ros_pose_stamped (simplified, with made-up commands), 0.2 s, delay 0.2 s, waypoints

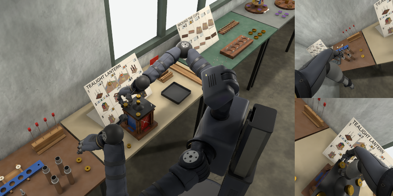R 559 -76 189, 0 1 -100, 100 -9 0, 27, tips 15 25 124, 24 68 126, 6 68 125, -10 40 64, -21 39 59. L 442 343 347, 0 0 -100, -100 0 0, 96, tips 15 12 123, 21 -106 124, 4 -106 125, -13 -107 122, -28 -104 102. Base. Camera -26 826 1287, 32 -64 -70, -90 -45 0
right_pose: {position: {x: 0.5594, y: -0.0765, z: 0.1891}, orientation: {x: -0.737, y: -0.676, z: -0.004, w: 0.004}}
right_gripper: {position: 0.0275}
right_thumb: {thumb_x: 0.0148, thumb_y: 0.0253, thumb_z: 0.1244}
right_index: {index_x: 0.0239, index_y: 0.0679, index_z: 0.1256}
right_middle: {middle_x: 0.0065, middle_y: 0.0676, middle_z: 0.1251}
right_ring: {ring_x: -0.0097, ring_y: 0.0402, ring_z: 0.0644}
right_little: {little_x: -0.0210, little_y: 0.0386, little_z: 0.0593}
left_pose: {position: {x: 0.4424, y: 0.3431, z: 0.3474}, orientation: {x: 0.707, y: -0.707, z: 0.000, w: 0.000}}
left_gripper: {position: 0.0960}
left_thumb: {thumb_x: 0.0150, thumb_y: 0.0120, thumb_z: 0.1231}
left_index: {index_x: 0.0211, index_y: -0.1057, index_z: 0.1242}
left_middle: {middle_x: 0.0040, middle_y: -0.1062, middle_z: 0.1253}
left_ring: {ring_x: -0.0126, ring_y: -0.1069, ring_z: 0.1215}
left_little: {little_x: -0.0282, little_y: -0.1044, little_z: 0.1022}
base: {forward: 0.0000, left: 0.0000, turn_left: 0.000}

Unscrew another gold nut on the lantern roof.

right_pose: {position: {x: 0.5598, y: -0.0759, z: 0.1892}, orientation: {x: -0.953, y: -0.302, z: 0.000, w: 0.003}}
right_gripper: {position: 0.0287}
right_thumb: {thumb_x: 0.0149, thumb_y: 0.0258, thumb_z: 0.1245}
right_middle: {middle_x: 0.0065, middle_y: 0.0677, middle_z: 0.1250}
right_ring: {ring_x: -0.0097, ring_y: 0.0402, ring_z: 0.0654}
right_little: {little_x: -0.0207, little_y: 0.0387, little_z: 0.0594}
left_pose: {position: {x: 0.4429, y: 0.3434, z: 0.3471}, orientation: {x: 0.707, y: -0.707, z: 0.000, w: 0.001}}
base: {forward: 0.0004, left: 0.0001, turn_left: 0.000}
